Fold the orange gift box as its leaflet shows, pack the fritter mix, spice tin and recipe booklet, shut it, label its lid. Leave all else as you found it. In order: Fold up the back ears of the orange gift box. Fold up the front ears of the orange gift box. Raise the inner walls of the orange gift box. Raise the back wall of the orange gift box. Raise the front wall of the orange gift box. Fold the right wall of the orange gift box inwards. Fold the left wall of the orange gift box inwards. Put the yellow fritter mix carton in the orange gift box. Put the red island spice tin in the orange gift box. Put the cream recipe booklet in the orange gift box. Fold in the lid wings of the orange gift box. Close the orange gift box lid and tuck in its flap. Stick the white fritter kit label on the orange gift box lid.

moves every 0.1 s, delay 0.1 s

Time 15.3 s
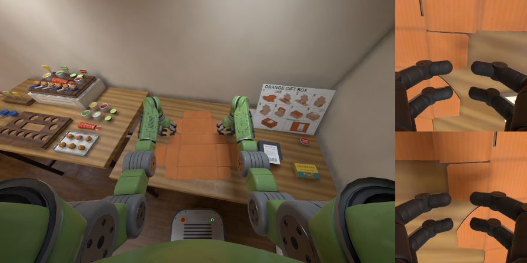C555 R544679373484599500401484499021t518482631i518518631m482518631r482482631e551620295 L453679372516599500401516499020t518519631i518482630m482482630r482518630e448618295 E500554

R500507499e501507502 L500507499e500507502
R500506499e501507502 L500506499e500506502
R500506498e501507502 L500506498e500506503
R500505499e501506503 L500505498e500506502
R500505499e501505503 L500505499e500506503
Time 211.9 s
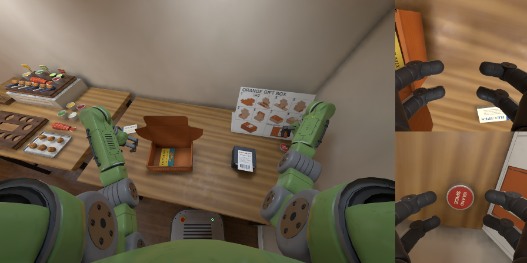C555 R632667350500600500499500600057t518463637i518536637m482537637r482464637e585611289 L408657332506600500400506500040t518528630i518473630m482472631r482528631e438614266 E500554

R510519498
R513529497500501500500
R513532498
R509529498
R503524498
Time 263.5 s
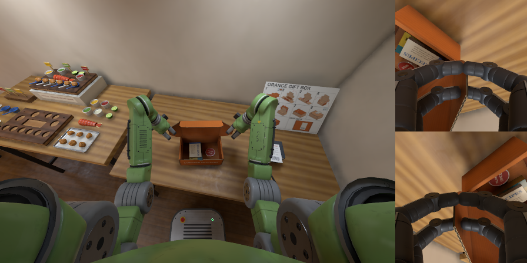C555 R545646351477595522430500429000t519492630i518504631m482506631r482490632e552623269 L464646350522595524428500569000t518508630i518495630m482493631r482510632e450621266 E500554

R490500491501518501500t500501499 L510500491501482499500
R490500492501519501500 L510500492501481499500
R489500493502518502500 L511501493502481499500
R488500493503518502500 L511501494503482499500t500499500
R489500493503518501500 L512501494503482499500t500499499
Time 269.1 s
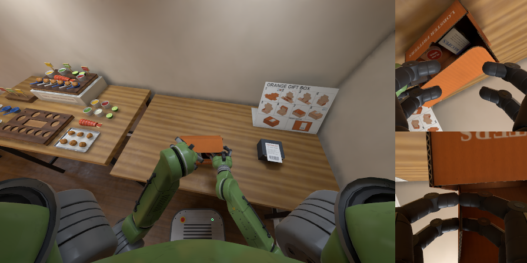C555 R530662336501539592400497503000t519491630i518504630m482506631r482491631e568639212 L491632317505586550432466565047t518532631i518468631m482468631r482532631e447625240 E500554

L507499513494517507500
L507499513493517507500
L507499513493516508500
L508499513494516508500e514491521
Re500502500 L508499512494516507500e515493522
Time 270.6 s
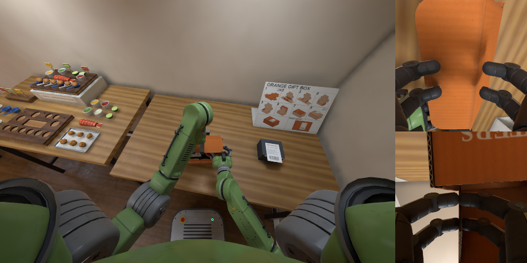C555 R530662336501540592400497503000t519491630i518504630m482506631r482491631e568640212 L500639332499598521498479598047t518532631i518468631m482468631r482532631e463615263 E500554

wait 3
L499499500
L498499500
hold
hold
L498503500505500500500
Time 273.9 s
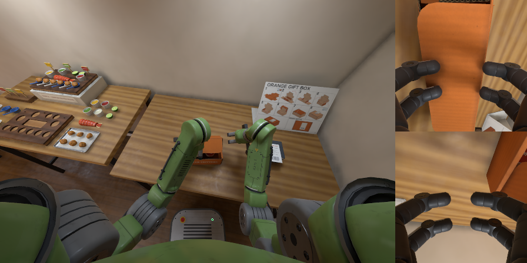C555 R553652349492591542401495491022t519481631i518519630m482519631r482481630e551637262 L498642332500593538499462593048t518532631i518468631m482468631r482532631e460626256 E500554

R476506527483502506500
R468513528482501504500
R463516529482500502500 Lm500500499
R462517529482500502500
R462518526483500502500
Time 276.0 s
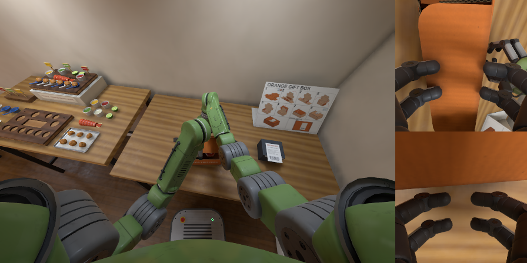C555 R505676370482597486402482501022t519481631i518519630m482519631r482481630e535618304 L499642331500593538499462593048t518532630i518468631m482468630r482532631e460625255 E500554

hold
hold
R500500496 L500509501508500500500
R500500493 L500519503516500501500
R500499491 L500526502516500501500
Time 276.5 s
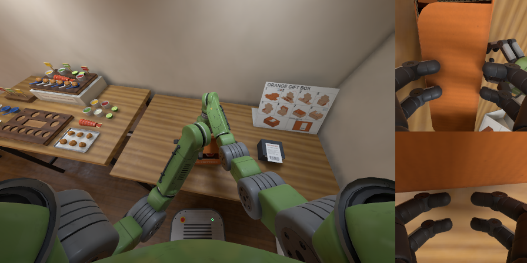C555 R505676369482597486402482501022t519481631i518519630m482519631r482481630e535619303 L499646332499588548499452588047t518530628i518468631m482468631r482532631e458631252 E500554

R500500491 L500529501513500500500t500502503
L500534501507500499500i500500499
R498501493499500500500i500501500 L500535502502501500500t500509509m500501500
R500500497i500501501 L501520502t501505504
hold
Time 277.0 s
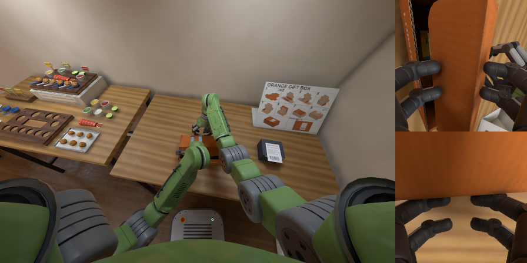C555 R506676367483597486402483501022t519481631i518519630m482519631r482481630e535620301 L499659333499581559499441581050t518534631i518468631m482468630r482532631e452638244 E500554

Lt500500501
hold
Lt500499499
Lt500498499
L499503500497501500500t500498499
L499508500491502500500t500498499
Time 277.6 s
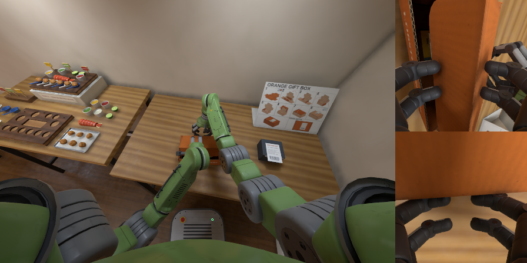C555 R506676367483597486402483501022t519481631i518519631m482519631r482481630e535620301 L499659333500581558500442581050t519534632i518468630m482467631r482532631e452638244 E500554

L498511498485503500500m500502500
L499509495483502500500t500498499
R505494499502500500500t499500499 L500507492482501500500
R517482501505501500500 L500508489482500500500t500498499i500502500m500503499
R527472501508502499500 L500510488482500500500m500504499
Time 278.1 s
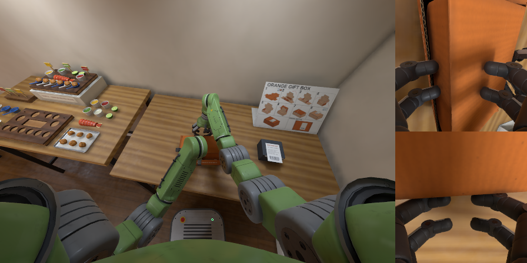C555 R507674367483598488402483501023t518481630i518520631m482519631r482481630e537621299 L498664330501594534503466594051t519533631i518467631m482467631r482533631e457635252 E500554

R531469500509502499500t500500501 L500513488483500501500t499497500i500501500m500501500r500498500
R533472496510500499500t501500501 L500514491487500501500m500499500
R537476489512497497500 L500515494t500500501
R540480481514495496500 L500511497498500500500t500501500r500497500
R542483476515494495500 L500505498
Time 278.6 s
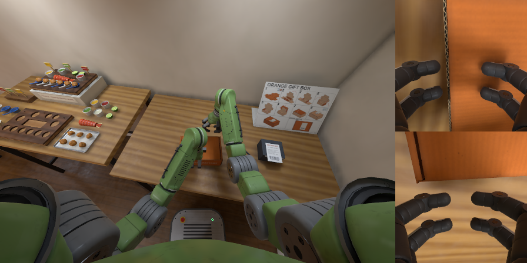C555 R525659365485599508401485497023t519481631i518520631m482519631r482481630e544627287 L498671326500599513503487599046t518530630i518468631m482468631r482532630e459633256 E500554

R543485474515493494500 L499501498t500502501
R543486474515492494500 L499493498r500497502
R539488475515492494500 L500484498502500500500
R532492475515493493500 L500478495507500500500r500500501
R523496476515494492500 L499477492510500500500r500501500
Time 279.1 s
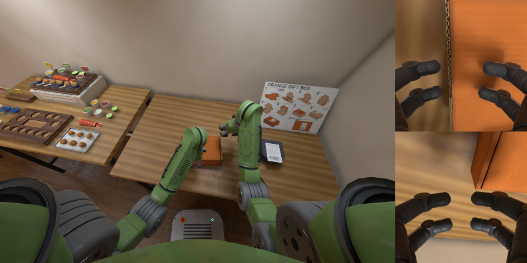C555 R547652353491593535402498482023t519481631i518520631m482519631r482481630e550636264 L498667325501599515503485599048t518532631i518468631m482468631r482530631e458632254 E500554

R514500477515494492500 L499477490513500500500r500502499
R509503478515494492500 L499482491512500500500
R507505479516495491500 L499491495
R506506480516495491500
R505506480515495492500 L500500500
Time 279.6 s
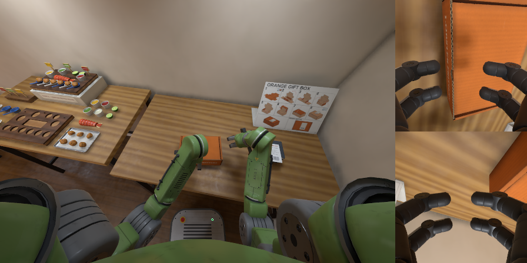C555 R555652343500580560406520473023t519481631i518520631m482519631r482481630e549643237 L498658323501595531503469595048t518532631i518468631m482468631r482532630e455633249 E500554

R504504484513496494500
R502501491
R501499497502499499500
hold
hold
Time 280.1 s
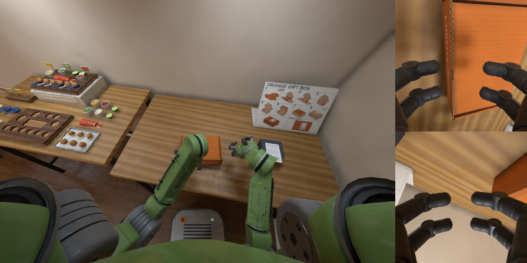C555 R556653338502571571409530472023t519481631i518520631m482519631r482481630e547642225 L498658323501595531503469595048t518532631i518468631m482468631r482532630e455633249 E500554

hold
hold
R499500499
hold
hold
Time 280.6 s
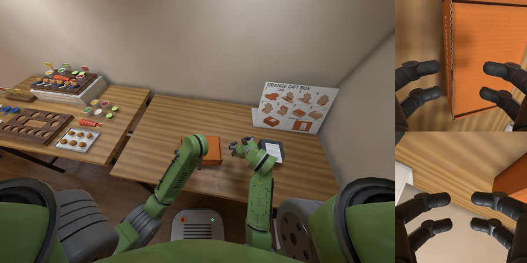C555 R556654338502571571409530472023t519481631i518520631m482519631r482481630e547642224 L498659323501595531503469595048t518532631i518468631m482468631r482532630e455633249 E500554

hold
B498495500
B495484500
B492472500
B489461501
B486453501
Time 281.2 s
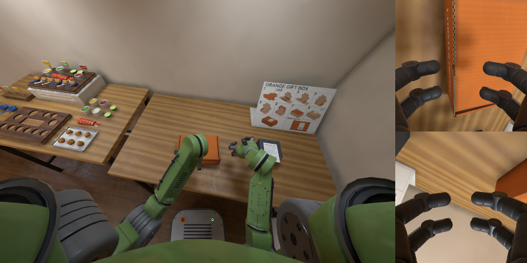C555 R557653337502571570409530472023t519481631i518520631m482519631r482481630e552642223 L500659322501595531502469595048t518532631i518468631m482468631r482532630e460633248 E500554

B485447501
B484444501
B484444501
B484447500
B486452500
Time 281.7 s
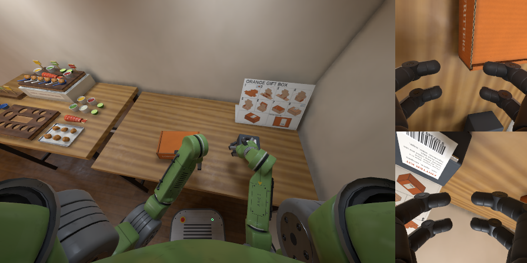C555 R556654338502571571409530472023t519481631i518520631m482519631r482481630e549642224 L498659323501595531503469595048t518532631i518468631m482468631r482532630e457633248 E500554

B488460501
B491469501
B494480500
hold
hold
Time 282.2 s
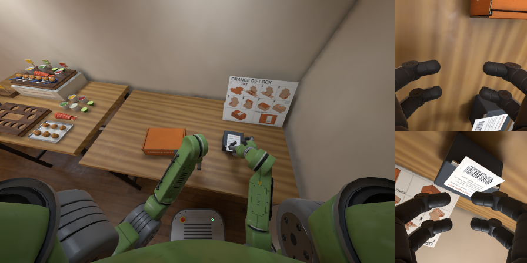C555 R555654338501571571409529472023t519481631i518520631m482519631r482481630e545642225 L497658323500595531503469595048t518532631i518468631m482468631r482532630e452633249 E500554

hold
hold
hold
hold
hold
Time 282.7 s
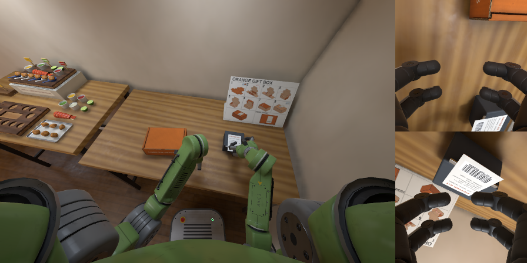C555 R556654338502571570409530472023t519481631i518520631m482519631r482481630e547642224 L498659323501595531503469595048t518532631i518468631m482468631r482532630e455633249 E500554

hold
hold
hold
R497501497502497493500
R496503494504493486500
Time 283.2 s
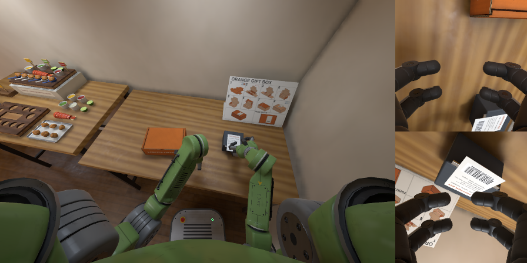C555 R556654338502571571409531472023t519481631i518520631m482519631r482481630e548642223 L498659323501595531503469595048t518532631i518468631m482468631r482532630e455633249 E500554

R495504493504492484500
R495505493504492484500
R495504493505492484500
R495504493505492484500
R495505494504492484500
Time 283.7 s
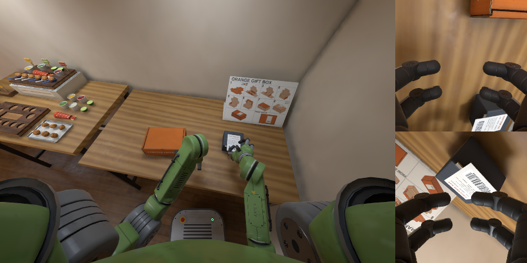C555 R554656335511563577428558463023t519481631i518520631m482519631r482481630e552639212 L498659323501595531503469595048t518532631i518468631m482468631r482532630e455633249 E500554

R496505494504492484500
R496504494505492484500
R496505493505491484500
R495505493504492484500
R496505494504492483500
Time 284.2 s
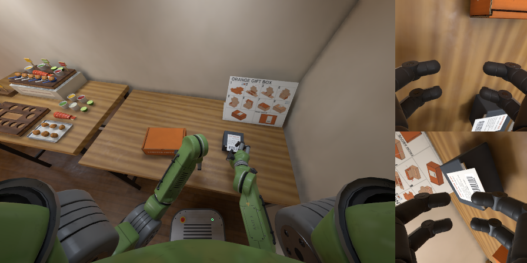C555 R552658332516552584455579459023t519481631i518520631m482519631r482481630e559636204 L498659323501595531503469595048t518532631i518468631m482468631r482532630e455633249 E500554

R496504494505492484500
R496505494505492484500
R495505494504492484500
R496504494504492485500
R497502496503495491500
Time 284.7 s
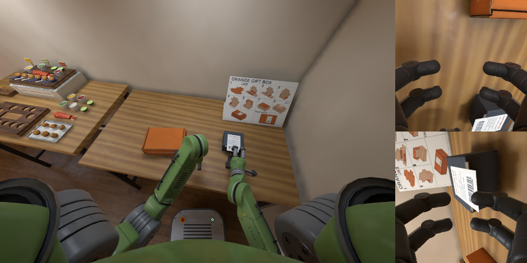C555 R549660329517540590487591462023t519481631i518520631m482519631r482481630e566633200 L498659323501595531503469595048t518532631i518468631m482468631r482532630e455633249 E500554

hold
hold
R500500500
hold
R500501501
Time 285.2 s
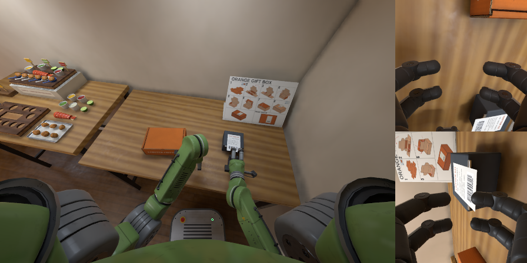C555 R549661328517538591493593463023t519481631i518520631m482519631r482481630e566633200 L498659323501595531503469595048t518532631i518468631m482468631r482532630e455633249 E500554

R501508506
R503515512
R503516515500501499500
R503514515
R502511514
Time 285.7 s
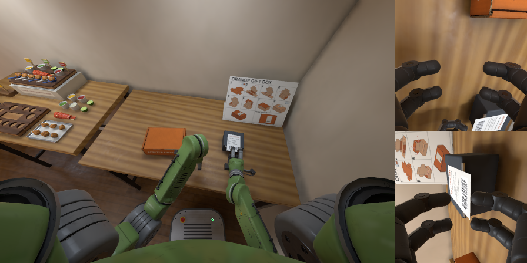C555 R551668334518537591493593463023t519481631i518520631m482519631r482481630e561637204 L498659323501595531503469595048t518532631i518468631m482468631r482532630e455633249 E500554

R502508513
R502505512
R502505510
R501503507
hold
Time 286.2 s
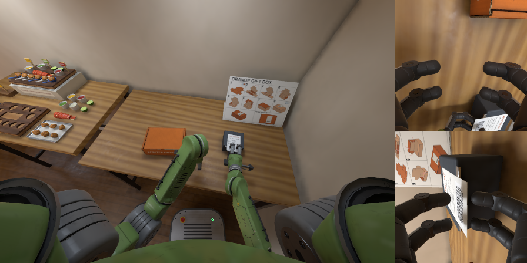C555 R552671341518537591493593463023t519481631i518520631m482519631r482481630e557640209 L498659323501595531503469595048t518532631i518468631m482468631r482532630e455633249 E500554

hold
hold
Rt500505500i500494500m500495500r500504501 L494498504499508501500t500495500i500505500m500505500r500495500
L489497510499516501500
Rm500495500r500505500 L486497512499519501500i500505500m500505500r500495500
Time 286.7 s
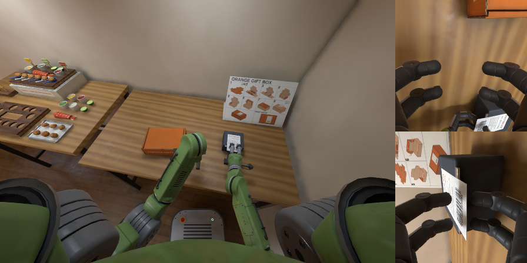C555 R552671341518538591493593463015t519485631i518516631m482516631r482483631e557640209 L496658325503595530514470594042t518529631i518471631m482471631r482529630e455632250 E500554

Rt500503500i500494500m500495500r500505500 L486497512498519502500t500495500i500505500m500505500r500495500
Rt500503500i500494500m500495500r500505500 L486497512498518502500i500505500m500505500r500495500
Rt500503500i500494500m500495500r500505500 L487496513499518501500i500505500m500505500r500495500
Rt500503500i500494500m500495500r500505500 L487496512499519501500t500498500i500505500m500505500r500495500
Rt500504500i500495500m500495500r500505500 L487496512499519502500t500498500i500505500m500505500r500495500
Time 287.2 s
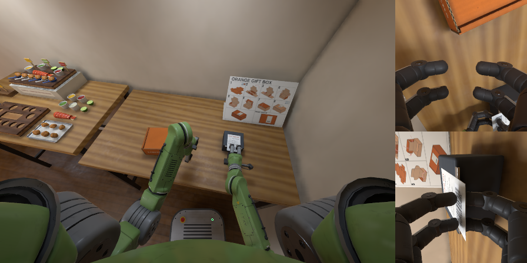C555 R552671341518538591493593463003t519489631i518508631m482509631r482490631e557640209 L489656332510596524547474585030t518524631i518478631m482478630r482522630e455629253 E500554

Rt500504500m500495500r500505500 L487497512499519502500t500497500i500505500m500505500r500495500
Rt500500499i500498499m500499500r500501499 L486497512499519502500t500496500i500505500m500505500r500495500
Rt500505495i500488492m500490493r500511492 L486497512499519502500t500496499i500505500m500505500r500495500
R500500499t500511491i500480484m500482486r500520485 L487496512498518502500t500496499i500505500m500505500r500495500
R499498496t500516488i500475478m500477480r500527478 L487497512498518502500t500496500i500505500m500505500r500495500
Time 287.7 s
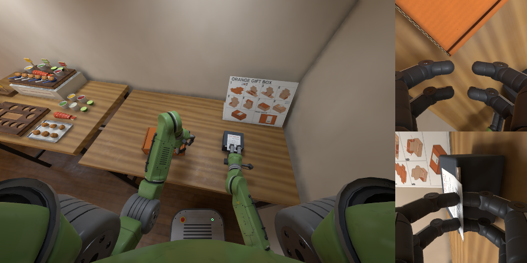C555 R552670341518537591493593464000t519492630i518503630m482504629r482491631e557640209 L481655339514598516576479561016t518518630i518486631m482486631r482514630e455625260 E500554

R499498492i500477481m500480483 L486496512499519502500t500496500i500505500m500505500r500495500
R498496488i500478481m500480484 L486496511499519501500t500496500i500505500m500505500r500495500
R497491484r500526479 L486495511499519501500t500496500i500505500m500505500r500495500
R497483484 L487496510499519502500t500496500i500505500m500505500r500495500
R497476485 L487497511499519502500t500495500i500505500m500505500r500495500
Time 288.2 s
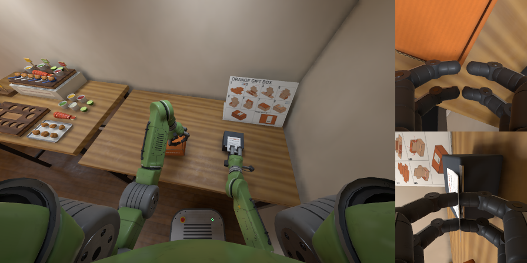C555 R551665335518538591493593463000t519492630i518503630m482504629r482492631e560637205 L474653346516598508593482531002t518512631i518494631m482493631r482507631e454618269 E500554

R496473487 L487497513499518502500t500495500i500503500
R494473488500499500500 L487496513499518502500t500495500
R484476493500498500500 L488496512499519502500t500495500
R472481498500497500500 L488497511499518501500t500499499i500503498m500504498r500496498
R460485504501495500500 L492498507499511501500t500498498i500505497m500506497r500494497
